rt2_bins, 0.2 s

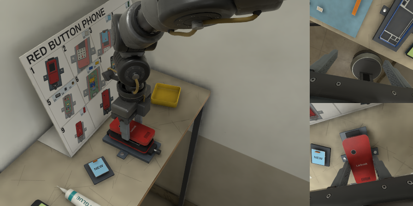R 561 -290 61, 0 0 -100, -24 -97 0, 53. L 570 226 117, 0 0 -100, 0 -100 0, 110. Base. Camera 386 209 654, 17 -71 -69, -96 -26 4

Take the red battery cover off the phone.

0 129 102 130 128 128 128 152 128 128 128 128 128 128 0 128 128 128
